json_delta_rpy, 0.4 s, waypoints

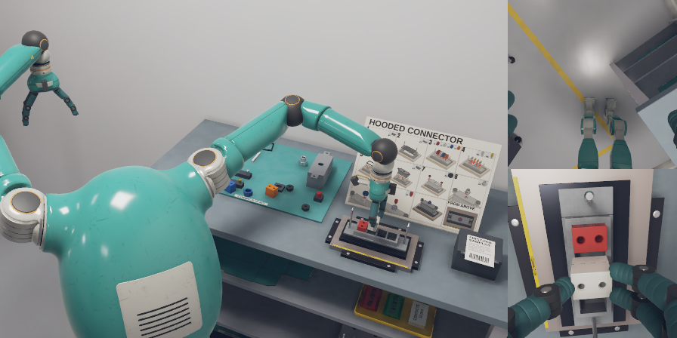R -130 -682 99, -1 -8 -100, 63 -77 6, 28, tips 0 -23 145, 12 22 146, -12 22 147. L 552 98 273, 0 0 -100, 0 -100 0, 126, tips 0 75 145, 12 -74 147, -12 -74 147. Base. Camera -999 208 1031, 73 -40 -55, -46 -89 4

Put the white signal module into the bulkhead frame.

{"right": {"position": {"x": 0.8, "y": -0.2, "z": -4.6}, "rotation": {"roll": -0.1, "pitch": 0.2, "yaw": 0.0}, "grip": 0.10, "thumb": {"thumb_x": 0.0, "thumb_y": 25.8, "thumb_z": -10.9}, "index": {"index_x": 0.0, "index_y": -20.9, "index_z": -7.9}, "middle": {"middle_x": 0.0, "middle_y": -20.8, "middle_z": -7.9}}, "left": {"position": {"x": 0.1, "y": 0.2, "z": 0.0}}}
